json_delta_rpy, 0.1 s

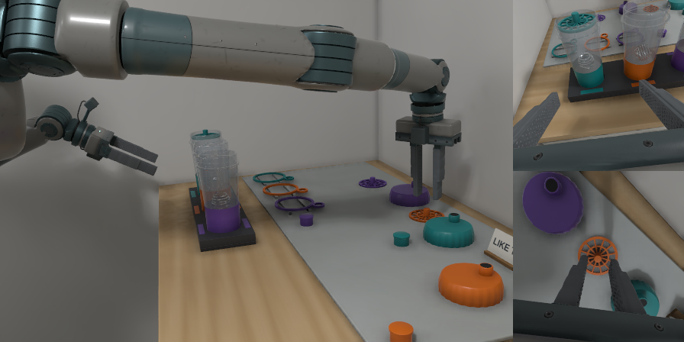R 564 -788 69, 5 -2 -100, -43 -90 0, 34. L 528 -105 132, 43 -75 -50, -87 -50 0, 128. Base. Camera -540 -792 427, 90 34 -26, 33 -94 -7

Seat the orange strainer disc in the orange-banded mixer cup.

{"right": {"position": {"x": 0.4, "y": -0.1, "z": -10.1}}}
